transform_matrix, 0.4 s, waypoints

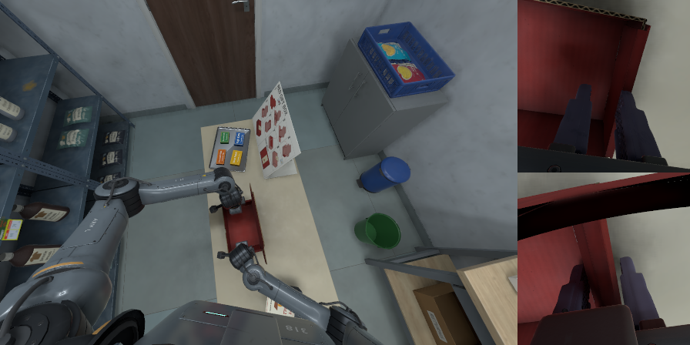R 154 64 33, 1 0 -100, -94 -35 -1, 32. L 348 134 82, 1 0 -100, 94 35 1, 26. Base. Head 9 69. Camera 216 9 918, 36 5 -93, 15 -99 0
right matrix: 0.354 -0.935 0.005 0.154 -0.935 -0.354 0.005 0.064 -0.003 -0.006 -1.000 0.033; gripper: 0.032
left matrix: -0.354 0.935 0.007 0.348 0.935 0.354 0.001 0.134 -0.001 0.007 -1.000 0.082; gripper: 0.026
base: 0.000 0.000 0.000
head: 0.150 1.200

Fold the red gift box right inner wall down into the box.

right matrix: 0.356 -0.935 0.001 0.150 -0.935 -0.356 0.002 0.062 -0.002 -0.001 -1.000 0.031; gripper: 0.020
left matrix: -0.355 0.935 -0.001 0.347 0.935 0.355 0.001 0.135 0.001 -0.001 -1.000 0.076
head: 0.149 1.200
